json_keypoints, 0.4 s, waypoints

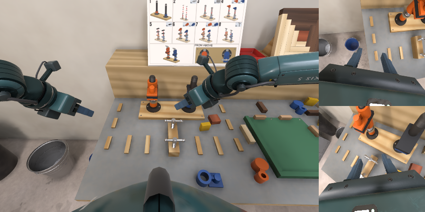R 460 -90 182, 42 43 -80, 65 -76 -7, 56. L 421 259 182, 47 -18 -87, -35 -94 0, 56. Base. Head 0 44. Camera 111 0 501, 72 0 -69, 0 -100 0
{"right": {"points": [410.0, -142.4, 277.9, 435.0, -61.3, 184.8, 484.6, -119.2, 179.2]}, "left": {"points": [364.7, 279.9, 285.8, 407.5, 223.0, 182.0, 433.9, 294.1, 181.7]}, "base": [0.0, 0.0, 0.000], "head": [-0.001, 0.767]}

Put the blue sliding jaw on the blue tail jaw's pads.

{"right": {"points": [355.6, -209.6, 232.9, 342.7, -120.1, 145.2, 413.8, -147.5, 140.0]}, "left": {"points": [364.8, 280.0, 286.1, 407.7, 223.3, 182.3, 434.1, 294.4, 182.0]}, "base": [0.0, 0.2, 0.000]}
